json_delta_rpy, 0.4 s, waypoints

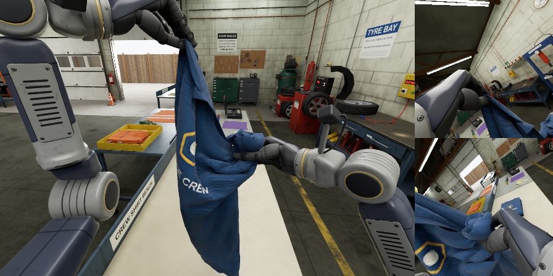R 518 -29 531, 10 95 -28, 100 -10 0, 1, tips 15 37 124, 21 51 126, 5 53 127, -13 47 122, -28 88 110. L 508 86 771, 58 -58 -58, -41 41 -82, 0, tips 14 -42 124, 21 -52 126, 3 -50 126, -12 -47 122, -28 -49 110. Base. Head 6 23. Camera 127 9 739, 92 9 -39, 10 -100 0

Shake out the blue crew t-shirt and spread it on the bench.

{"right": {"position": {"x": 0.2, "y": -0.6, "z": 0.0}, "rotation": {"roll": -0.1, "pitch": 0.0, "yaw": 0.0}, "grip": 0.36, "thumb": {"thumb_x": -0.6, "thumb_y": -23.0, "thumb_z": 1.0}, "index": {"index_x": 1.8, "index_y": 25.8, "index_z": 1.0}, "middle": {"middle_x": -1.4, "middle_y": 29.5, "middle_z": -0.9}, "ring": {"ring_x": -3.2, "ring_y": 37.8, "ring_z": 2.1}, "little": {"little_x": 0.3, "little_y": 0.6, "little_z": 0.1}}, "left": {"position": {"x": 0.0, "y": 0.2, "z": 0.5}, "thumb": {"thumb_x": 5.5, "thumb_y": -37.5, "thumb_z": -22.0}, "index": {"index_x": -2.7, "index_y": 24.2, "index_z": -12.0}, "middle": {"middle_x": 2.0, "middle_y": 12.2, "middle_z": -7.3}, "ring": {"ring_x": 0.0, "ring_y": -0.6, "ring_z": 0.0}, "little": {"little_x": 0.1, "little_y": 0.0, "little_z": 0.0}}, "base": {"forward": -0.3, "left": 0.5, "turn_left": 0.0}}
